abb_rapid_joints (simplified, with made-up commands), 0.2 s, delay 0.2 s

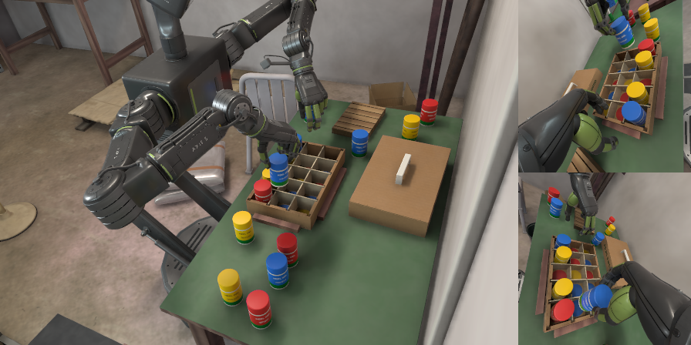R joints 100 62 -78 126 98 -67 13, 382 -143 177, 0 0 -100, 58 81 0, 40, tips 16 16 125, 24 71 125, 6 71 126, -10 43 56, -22 42 51. L joints 123 56 -115 138 81 -49 41, 357 113 120, 0 0 -100, -70 72 0, 55, tips 15 -12 124, 24 -82 125, 6 -82 125, -10 -40 66, -22 -39 60. Torso joints 309. Base. Camera 750 -857 821, -39 65 -65, 89 44 -10
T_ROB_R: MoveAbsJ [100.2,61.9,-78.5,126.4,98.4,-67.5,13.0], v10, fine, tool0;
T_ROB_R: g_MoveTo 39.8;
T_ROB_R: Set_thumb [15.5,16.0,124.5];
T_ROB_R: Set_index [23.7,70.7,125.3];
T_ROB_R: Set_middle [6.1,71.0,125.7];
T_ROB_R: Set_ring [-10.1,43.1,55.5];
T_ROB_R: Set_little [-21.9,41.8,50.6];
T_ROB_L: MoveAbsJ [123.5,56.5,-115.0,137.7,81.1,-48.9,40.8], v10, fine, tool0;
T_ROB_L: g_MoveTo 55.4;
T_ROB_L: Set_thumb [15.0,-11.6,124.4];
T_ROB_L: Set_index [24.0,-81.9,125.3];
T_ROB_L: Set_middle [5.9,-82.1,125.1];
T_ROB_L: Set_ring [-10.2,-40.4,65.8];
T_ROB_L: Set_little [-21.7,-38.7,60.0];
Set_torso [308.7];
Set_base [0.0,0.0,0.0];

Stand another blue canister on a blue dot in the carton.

T_ROB_R: MoveAbsJ [99.4,53.3,-79.7,125.0,94.2,-65.8,17.5], v200, fine, tool0;
T_ROB_R: g_MoveTo 24.9;
T_ROB_R: Set_thumb [16.3,34.8,121.4];
T_ROB_R: Set_index [22.7,62.3,123.3];
T_ROB_R: Set_middle [5.9,61.3,122.6];
T_ROB_R: Set_ring [-10.2,43.5,55.4];
T_ROB_R: Set_little [-21.4,41.8,50.5];
T_ROB_L: MoveAbsJ [128.1,81.5,-118.2,138.1,94.1,-56.0,10.4], v500, fine, tool0;
T_ROB_L: Set_thumb [14.3,-11.0,124.4];
T_ROB_L: Set_index [24.1,-82.5,125.3];
T_ROB_L: Set_middle [5.8,-82.7,125.1];
T_ROB_L: Set_ring [-10.2,-40.5,65.1];
T_ROB_L: Set_little [-21.4,-38.7,60.0];
